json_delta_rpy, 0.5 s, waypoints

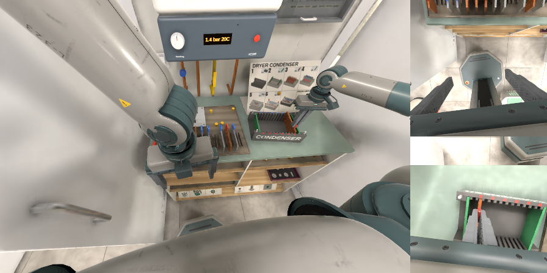R 492 -584 101, 0 0 -100, 29 96 0, 6. L 280 -3 233, 0 0 -100, 0 -100 0, 128. Camera 126 -20 635, 59 -13 -80, -22 -97 0

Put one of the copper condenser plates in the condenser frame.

{"right": {"position": {"x": -0.5, "y": 0.3, "z": -19.9}, "rotation": {"roll": 0.1, "pitch": 0.0, "yaw": 0.0}, "grip": 0.00}, "left": {"position": {"x": 0.6, "y": 0.2, "z": -0.1}, "rotation": {"roll": -0.1, "pitch": 0.0, "yaw": 0.1}}}
